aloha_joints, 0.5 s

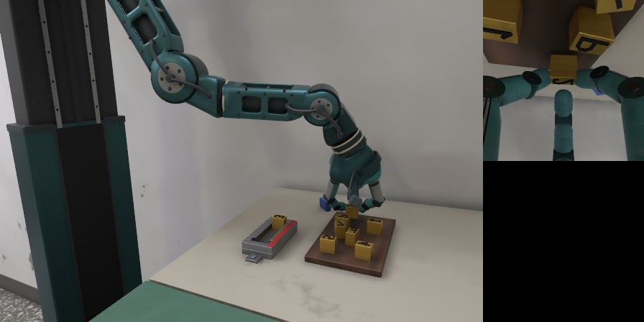R joints -29 21 65 9 -51 -139, 451 317 871, -24 50 -83, -96 0 28, 18, tips 0 -22 152, 18 10 151, -8 4 147. Torso joints 811. Camera 745 -367 1129, -64 73 -22, 76 65 -4
[-0.511, 0.359, 1.134, 0.157, -0.891, -2.433, 0.12, 0.000, -0.022, 0.152, 0.018, 0.010, 0.151, -0.008, 0.004, 0.147, 0.811]

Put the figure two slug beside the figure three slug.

[-0.425, 0.045, 1.724, 0.120, -1.074, -2.384, 0.01, 0.000, -0.011, 0.148, 0.006, 0.003, 0.146, -0.006, 0.003, 0.146, 0.811]
